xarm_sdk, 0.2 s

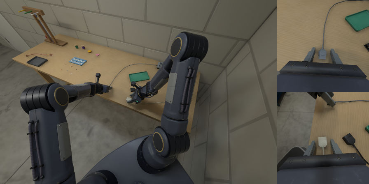R 442 -212 25, 47 44 -77, 68 -73 0, 52. L 634 -110 23, 46 -52 -72, -75 -66 1, 52. Camera 37 -39 690, 51 -31 -80, -51 -86 0
right.set_servo_cartesian([441.9, -212.3, 24.6, -179.7, -40.1, 42.6])
right.set_gripper_position(398)
left.set_servo_cartesian([633.7, -110.2, 22.6, 179.6, -43.8, -48.1])
left.set_gripper_position(398)

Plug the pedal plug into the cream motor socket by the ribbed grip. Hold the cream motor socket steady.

right.set_servo_cartesian([443.6, -210.2, 17.8, -179.7, -40.1, 43.0])
right.set_gripper_position(89)
left.set_servo_cartesian([635.6, -111.6, 16.6, 179.9, -44.3, -48.3])
left.set_gripper_position(89)
